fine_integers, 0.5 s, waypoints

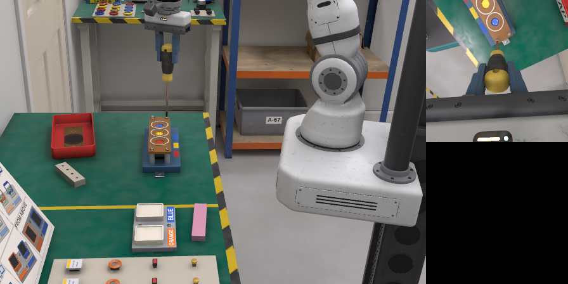R 497 -113 231, 0 0 -100, 99 -16 0, 31. Base. Camera 135 1241 691, 15 -88 -45, -98 -19 4
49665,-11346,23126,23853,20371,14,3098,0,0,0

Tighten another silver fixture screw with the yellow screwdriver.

50097,-11181,23121,8851,30094,34,46,-3,0,1
